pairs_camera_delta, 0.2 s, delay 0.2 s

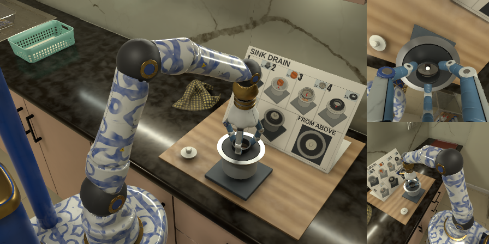R 175 64 1180, 3 77 64, 67 45 -58, 49, tips 0 -32 146, 29 16 146, -29 17 146. Base. Camera 954, -3 -77 -64

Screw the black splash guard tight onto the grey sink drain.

position x=+0 y=+0 z=-1 rotation rx=+1.7 ry=+35.8 rz=+29.4 grip=-15 thumb thumb_x=+0 thumb_y=+29 thumb_z=-13 index index_x=-36 index_y=-18 index_z=-21 middle middle_x=+33 middle_y=-21 middle_z=-19
